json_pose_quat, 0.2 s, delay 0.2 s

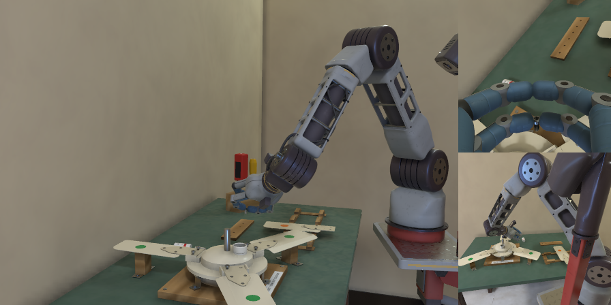R 795 205 976, 49 -71 -51, -87 -37 -31, 0, tips 18 -8 130, 18 5 130, -18 12 131, -18 -9 131. Base. Camera 702 1385 1264, 11 -99 -13, -99 -11 0
{"arm": {"position": [0.795, 0.205, 0.976], "rotation": [0.145, 0.680, -0.541, 0.472], "gripper": 0.000, "thumb": [0.018, -0.008, 0.130], "index": [0.018, 0.005, 0.130], "middle": [-0.018, 0.012, 0.131], "ring": [-0.018, -0.009, 0.131]}, "base": [0.000, 0.000, 0.000]}

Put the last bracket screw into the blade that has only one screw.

{"arm": {"position": [0.796, 0.309, 0.978], "rotation": [0.130, 0.742, -0.318, 0.576], "thumb": [0.018, -0.006, 0.129], "index": [0.018, 0.003, 0.128], "middle": [-0.018, 0.009, 0.129], "ring": [-0.018, -0.006, 0.129]}}
